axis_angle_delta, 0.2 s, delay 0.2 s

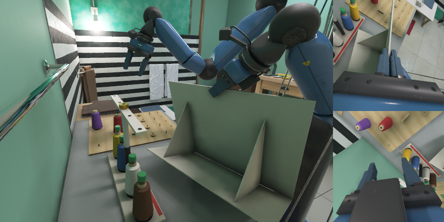R 628 -397 349, 37 -13 -92, -72 59 -37, 60. L 477 -32 328, 8 -72 -69, -94 -28 18, 7. Base. Camera 806 341 443, -39 -85 -36, -91 41 2

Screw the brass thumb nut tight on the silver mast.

right position: -0.1 -0.1 0.0; rotation: 0.81 -0.56 -0.17 0.1
left position: 0.0 -0.1 0.1; rotation: 1.00 -0.02 -0.07 0.1; gripper: 0.0
base: 0.0 0.0 0.0
